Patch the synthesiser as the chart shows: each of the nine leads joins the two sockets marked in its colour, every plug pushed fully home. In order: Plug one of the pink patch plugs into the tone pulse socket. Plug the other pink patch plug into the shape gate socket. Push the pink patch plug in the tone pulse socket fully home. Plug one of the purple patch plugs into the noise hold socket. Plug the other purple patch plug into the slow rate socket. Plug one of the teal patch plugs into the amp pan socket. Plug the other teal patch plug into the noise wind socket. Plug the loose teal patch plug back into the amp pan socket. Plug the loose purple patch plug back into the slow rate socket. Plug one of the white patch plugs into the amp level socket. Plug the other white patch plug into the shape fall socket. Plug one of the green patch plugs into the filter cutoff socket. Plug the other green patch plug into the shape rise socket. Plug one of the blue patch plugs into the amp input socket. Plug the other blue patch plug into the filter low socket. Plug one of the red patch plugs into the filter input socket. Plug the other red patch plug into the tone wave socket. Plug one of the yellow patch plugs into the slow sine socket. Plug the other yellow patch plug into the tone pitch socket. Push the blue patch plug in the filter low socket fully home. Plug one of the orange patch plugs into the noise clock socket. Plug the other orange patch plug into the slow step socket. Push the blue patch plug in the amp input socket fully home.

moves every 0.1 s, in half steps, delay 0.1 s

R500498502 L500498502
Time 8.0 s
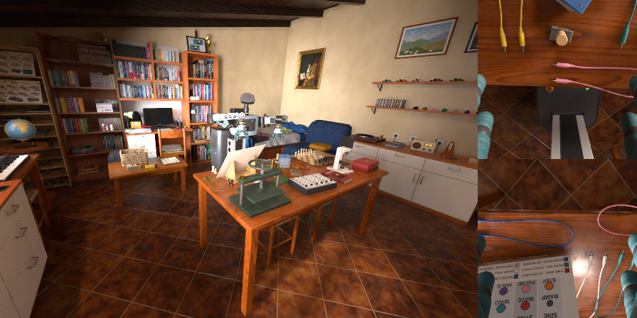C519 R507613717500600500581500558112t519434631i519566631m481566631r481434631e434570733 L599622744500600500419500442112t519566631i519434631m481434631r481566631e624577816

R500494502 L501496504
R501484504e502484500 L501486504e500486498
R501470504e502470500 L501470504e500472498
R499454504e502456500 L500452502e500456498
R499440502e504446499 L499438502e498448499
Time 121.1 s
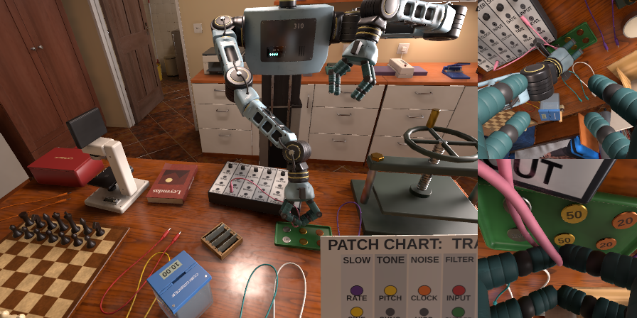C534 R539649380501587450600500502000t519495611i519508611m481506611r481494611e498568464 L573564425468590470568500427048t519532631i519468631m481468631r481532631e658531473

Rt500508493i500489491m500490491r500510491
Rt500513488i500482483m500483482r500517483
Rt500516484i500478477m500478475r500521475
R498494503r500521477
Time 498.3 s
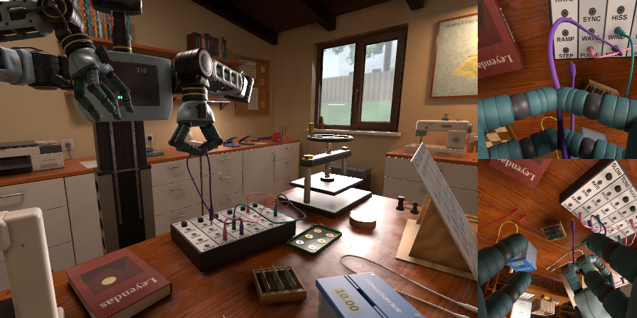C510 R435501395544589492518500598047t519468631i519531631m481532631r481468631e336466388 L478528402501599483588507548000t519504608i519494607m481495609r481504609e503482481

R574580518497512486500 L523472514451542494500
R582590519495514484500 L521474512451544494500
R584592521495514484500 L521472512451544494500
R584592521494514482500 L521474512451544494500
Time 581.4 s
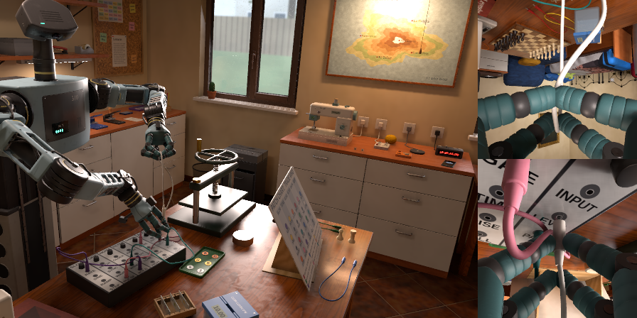C518 R443664549564577502498499600004t518491630i519512631m481504632r481493632e394594478 L441599551524550417596500527000t519504610i519494610m481494629r481507629e411568671

Rt500510496i500483492m500480489r500519490
Rt500510496i500481492m500479488r500520489
Rt500511495i500480491m500478487r500521488
R501502498t500509496i500483492m500481489r500518490
R501496498t501501499i500493497m500495495r500506495
R501490498t501492501i500504500m500510499r500492499
R501486496t500489501i500509500m500516499r500487499
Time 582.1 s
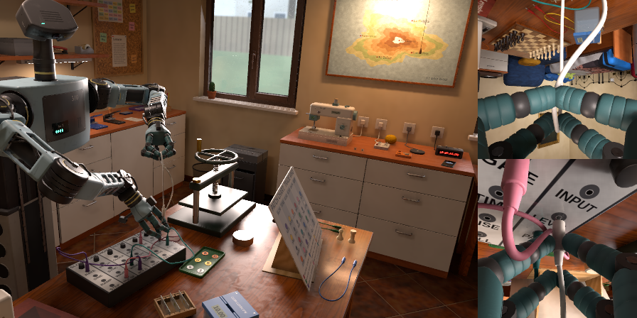C518 R443664549564577502498499600005t519490630i519512631m481505631r481493631e394594478 L441599551524550417596500527000t519504610i519494610m481494629r481507629e411568671

R499484498t500489501i500509500e507488498
R496488499499500502500t500494500
R494490500499500504500t500498500i500502500r500494500
R494494500498500506500r500495501
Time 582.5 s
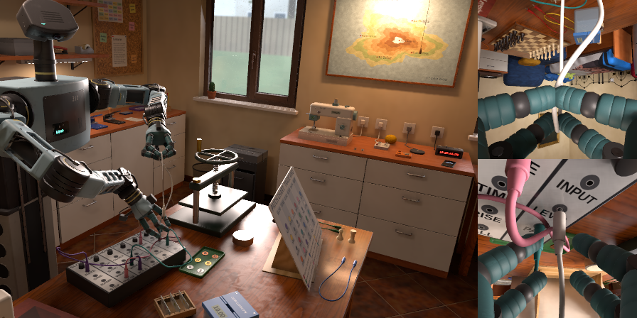C518 R443662549563577501498500600025t519479631i519520631m481519631r481482630e394593478 L441599551524550417596500527000t519504610i519494610m481494629r481507629e411568672

R496494501t500501500
Rr500497501
hold
hold
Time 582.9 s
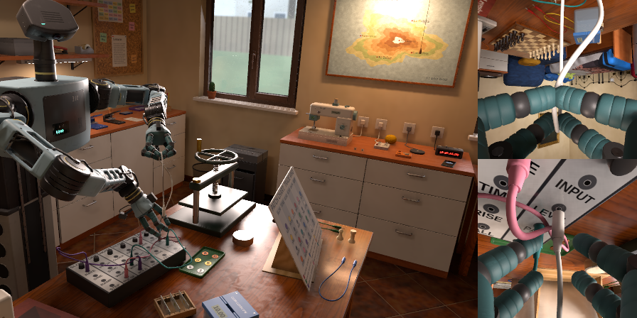C518 R443662549562579501498500600024t519480631i519520631m481520631r481479631e395592478 L441599551524550417596500527000t519504610i519494610m481494629r481507629e411568672

hold
hold
R499500498501498496500r500499500
R501500496502498494500
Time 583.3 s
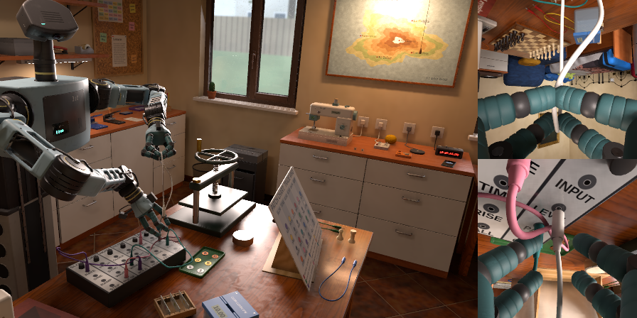C518 R443662549562579501498500600024t519480631i519520631m481520631r481479631e395592478 L441599551523550417596500527000t519504610i519494610m481494629r481507629e411568672

R501500496502500494500
R499498496501500496500
R499498498r500500501
hold
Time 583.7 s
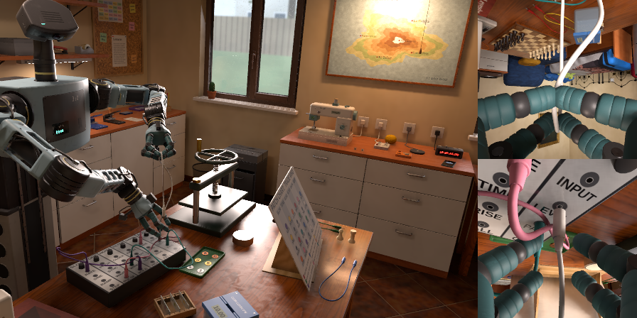C518 R443662549564577502497500600024t519480631i519520631m481520631r481479631e395592477 L441599551523550417596500527000t519504610i519494610m481494629r481507629e411568672

hold
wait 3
Rt500505500i500496500m500496500r500506499
hold
R499500498500502500500t500505500i500496500m500496500r500506499
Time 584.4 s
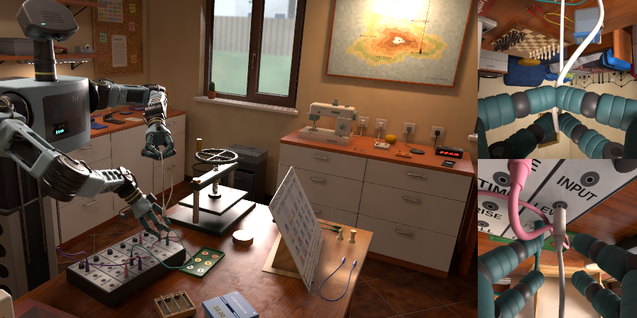C518 R443662549564577502497500600022t519481631i519519631m481520631r481481632e395592477 L441599551523550417596500527000t519504610i519494610m481494629r481507629e411568672

Rt500505500i500496500m500496500r500505500
Rt500505500i500496500m500496500r500505500
Rt500505500i500496500m500496500r500504500
Rt500505500i500496500m500496500r500505500
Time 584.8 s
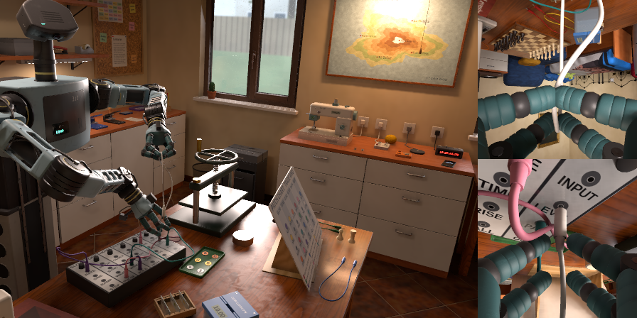C518 R443662548564577501498500600010t519488631i519514631m481515631r481488631e395592477 L441599551523550417596500527000t519504610i519494610m481494629r481507629e411568672

Rt500505500i500496500m500496500r500505500
R498498501t500503500i500501500m500496500r500505500
Rt500499500m500496500r500505500
R498502501m500496500r500505500
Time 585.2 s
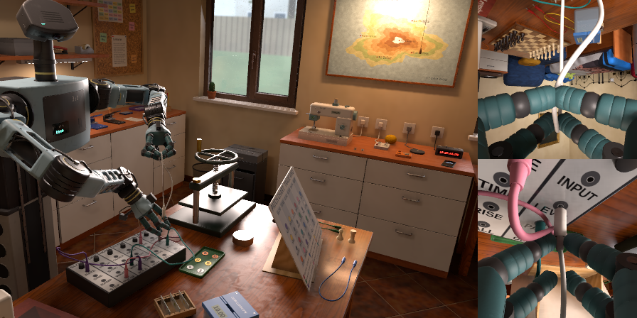C518 R443662549564577501498500600005t519492632i519513631m481510631r481493631e395592477 L441599551524550417596500527000t519504610i519494610m481494629r481507629e411568672

R498504501m500496500r500505500
R498508499m500495500r500505500
R499510498m500494500
R499512498m500493499
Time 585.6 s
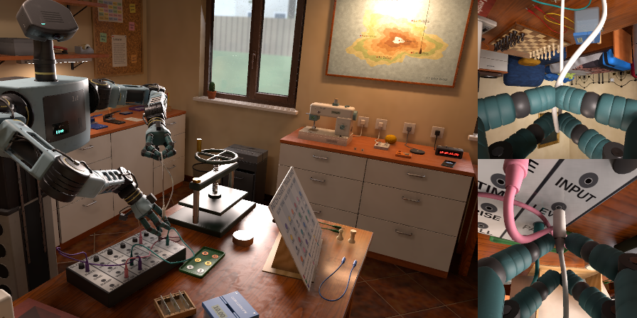C518 R443662549564577501498500600007t519490631i519514631m481509632r481496632e395593478 L441599551523550417596500527000t519504610i519494610m481494629r481507629e411568672

R499512498m500492498
R499510498t500512495i500483493m500481490r500521489
R499510498t500522487i500468481m500466476r500536474
Rt500529480i500458469m500457462r500544459
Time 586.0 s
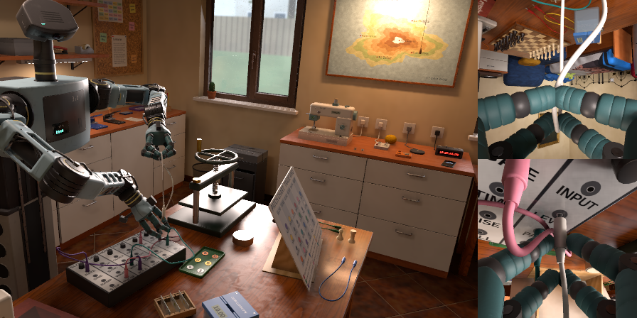C518 R443664549564577501498500600006t519491631i519514631m481507633r481495633e394594478 L441599551524550417596500527000t519504610i519494610m481494629r481507629e411568672

hold
Rt500527482
Rr500543460
hold
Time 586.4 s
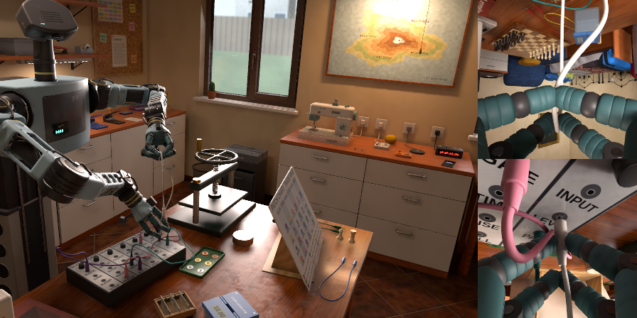C518 R443665549564577502498500600003t518494629i519513630m481506632r481497632e394594478 L441599551524550417596500527000t519504610i519494610m481494629r481507629e411568671

hold
R499502498
R499500496
R499504496
R499506496
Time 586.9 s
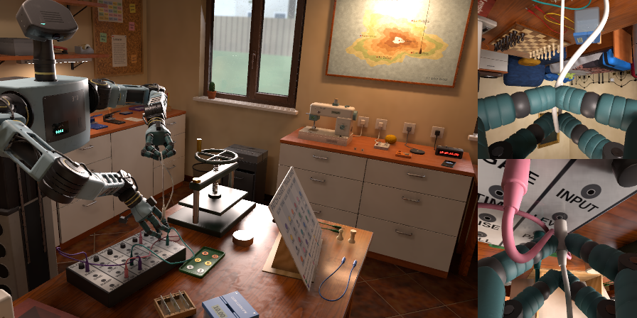C518 R443665549564577502498500600003t518494629i519513630m481506632r481497633e394594478 L441599551523550417596500527000t519504610i519494610m481494629r481507629e411568671

R497510495
R497514495
R499516496
R500518494
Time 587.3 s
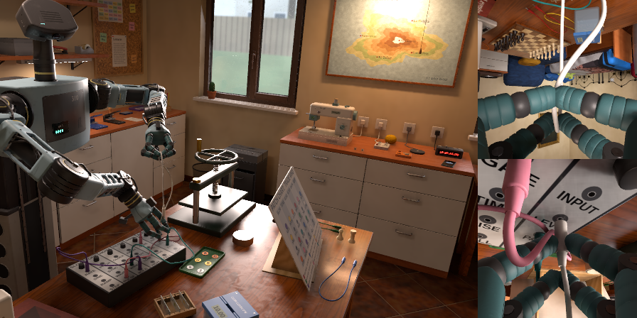C518 R443665549564577502498499600003t518494629i519513630m481506632r481497633e394594478 L441599552524550417596500527000t519504610i519494610m481494629r481507629e411568671

R500520494498500499500
R501518496
hold
hold
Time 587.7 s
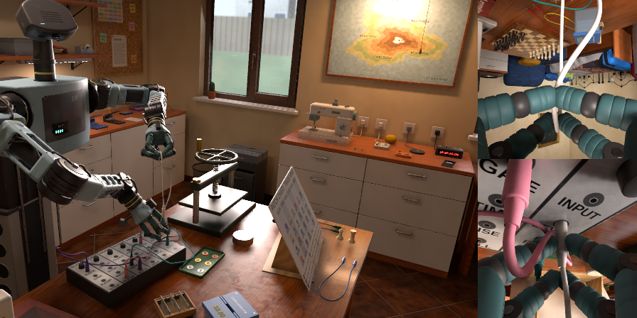C518 R443666548564577502498499600003t518494629i519513630m481506632r481497633e394595478 L441599551524550417596500527000t519504610i519494610m481494629r481507629e411568671

hold
R499508496
R499504496
R499500496
R499496496
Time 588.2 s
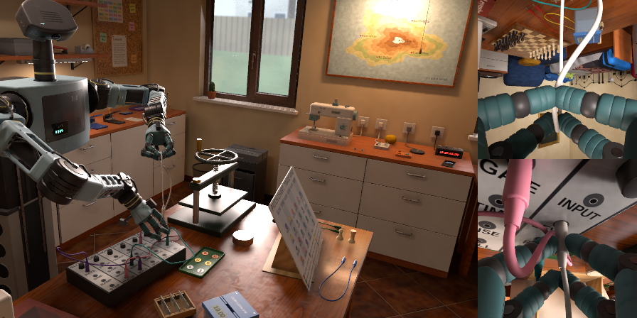C518 R443666548564577502498500600003t518494629i519513630m481506632r481497633e394595478 L441599551524550417596500527000t519504610i519494610m481494629r481507629e411568671

hold
hold
hold
R501500496t500522486i500463474m500463469r500539466
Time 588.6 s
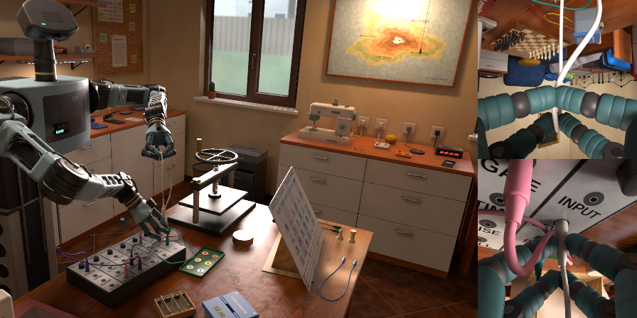C518 R443666548564577501498500600003t518494629i519513631m481506632r481497633e394595478 L441599551523550417596500527000t519504610i519494610m481494629r481507629e411568671

R501504496t500504496i500482490m500484488r500516487
Rt500482501i500508499m500514498r500484498
R501504496t500475502i500519501m500526500r500472499
R499496496t500474502i500522501m500525501 L501500496
R495486496t500486501i500516501r500477501 L505500495
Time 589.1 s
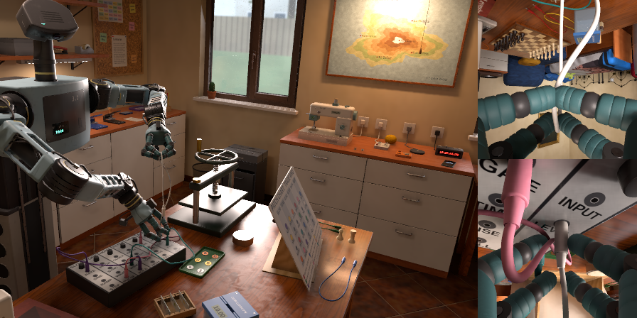C518 R443667548564577501498500600023t518480630i519519630m481515630r481488630e394595478 L441599552524550417596500527000t519504610i519494610m481494629r481507629e411568671

R491472493t500496500i500506500r500476502 L528502489
R491460493t500501500i500501500r500477501 L547504482
R488434492i500499500r500477501e509468484 L542506483
R481414493r500479500e510460480 L525510486
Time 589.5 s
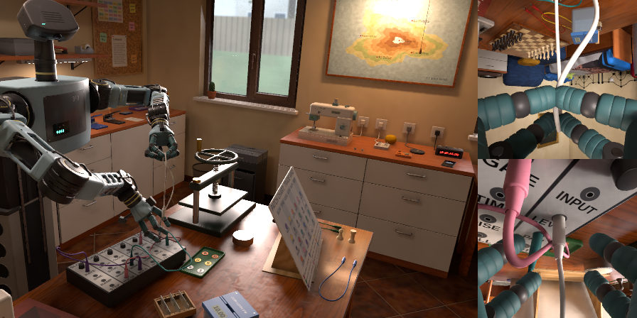C518 R443663549564577502497500600050t518467631i519533631m481532631r481475630e394594477 L446600551523550417596501527000t519504610i519494610m481494629r481507629e413569670

R464406496i500499500r500496500e509460477 L514510494501498498500
R446406499r500507500e505466476 L514510496
R436414490500496500500r500510501e498468470 L518508495
R442428477500492500500 L519506491
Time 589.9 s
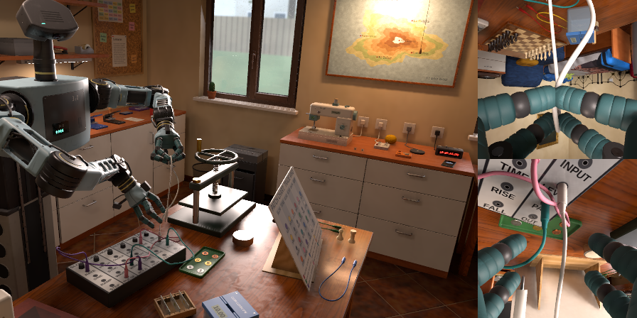C518 R438649548564577502498500600049t518468631i519533631m481532631r481460631e395588473 L450601549524550417596500528000t519504610i519494610m481494629r481507629e415570668

R486448446498480499500r500504500 L515502492
R533466422498468499500 L508500494
R561476409500462500500
R566482415500466500500
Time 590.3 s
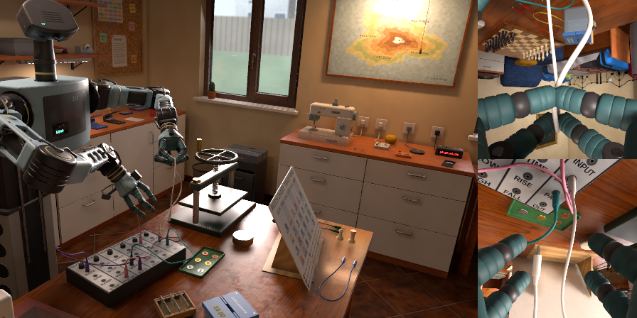C518 R434639541564577508488500599049t518468631i519533631m481532631r481467631e391581463 L453602548524550417596500528000t519504610i519494610m481494629r481507629e416570666

R546486440501476498500
R523492469501488498500
hold
hold
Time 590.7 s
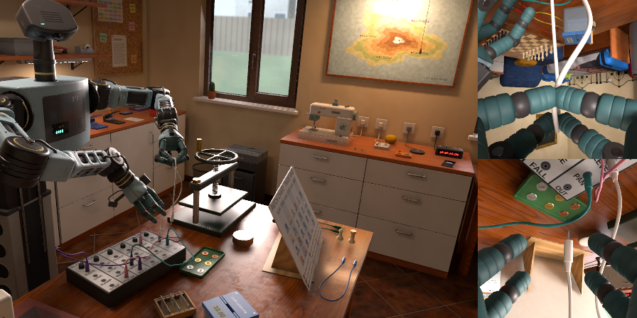C518 R443637530562577518472500596049t518468631i519532631m481532631r481468631e383573452 L453602547524550417596500528000t519504610i519494610m481494629r481507629e416570666

R498498499
hold
hold
hold
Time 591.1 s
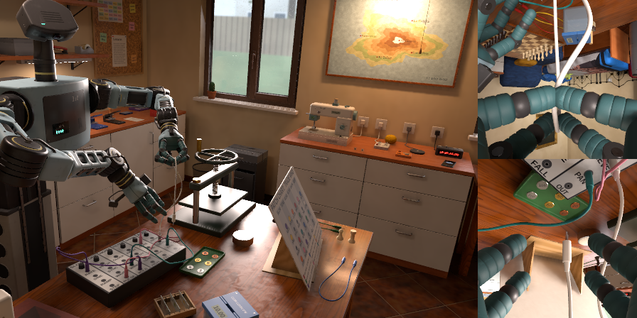C518 R443637530562577518472500596049t518468631i519532631m481532631r481468631e383573452 L453602548524550417596500528000t519504610i519494610m481494629r481507629e416570666

R498498501
hold
hold
hold
